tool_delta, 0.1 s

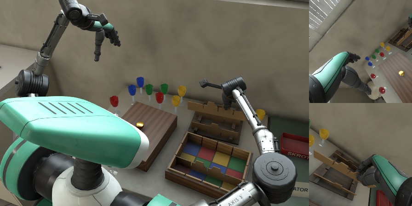R 267 730 793, 2 100 5, 36 -6 93, 0, tips 15 39 124, 24 52 125, 6 53 125, -10 40 58, -21 40 52. L -187 486 840, 0 100 1, -52 0 -85, 96, tips 15 12 123, 21 -106 124, 4 -106 125, -13 -107 122, -28 -104 102. Base. Camera 880, -2 66 75, 100 4 0

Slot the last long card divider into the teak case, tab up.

R500497498501500500500t501508497i499495498m500497498r500501499l500500499 L500500500 B500500500
